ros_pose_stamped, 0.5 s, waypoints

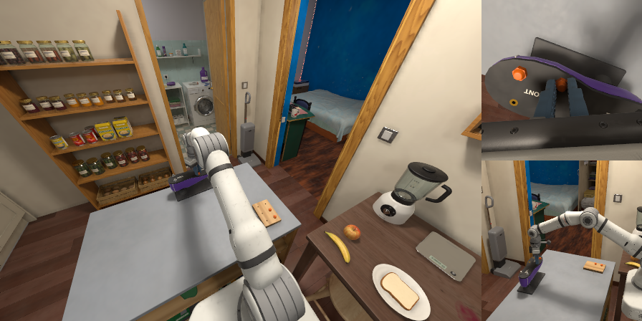R 755 15 153, -1 0 -100, -47 88 0, 15. Base. Camera 1 111 791, 71 -36 -61, -45 -89 0
pose: {position: {x: 0.7548, y: 0.0150, z: 0.1534}, orientation: {x: 0.241, y: -0.971, z: -0.001, w: 0.003}}
gripper: {position: 0.0148}
base: {forward: 0.0000, left: 0.0000, turn_left: 0.000}

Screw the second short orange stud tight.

pose: {position: {x: 0.7537, y: 0.0144, z: 0.1530}, orientation: {x: 0.192, y: -0.981, z: 0.000, w: 0.003}}
gripper: {position: 0.0298}
base: {forward: 0.0001, left: 0.0000, turn_left: 0.000}
